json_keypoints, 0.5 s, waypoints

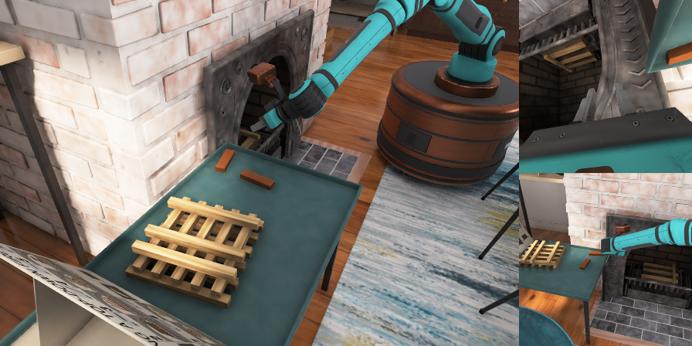R 687 -874 510, -41 -64 -65, 86 -50 -5, 34. Base. Camera 1721 -773 1100, -79 -7 -60, -11 99 3
{"arm": {"points": [736.2, -797.9, 588.5, 663.8, -860.7, 511.4, 710.2, -887.9, 508.7]}, "base": [0.0, 0.0, 0.000]}

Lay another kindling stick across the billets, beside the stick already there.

{"arm": {"points": [796.2, -813.5, 637.9, 728.7, -871.8, 553.1, 774.8, -899.6, 552.7]}, "base": [-0.1, -0.1, 0.000]}
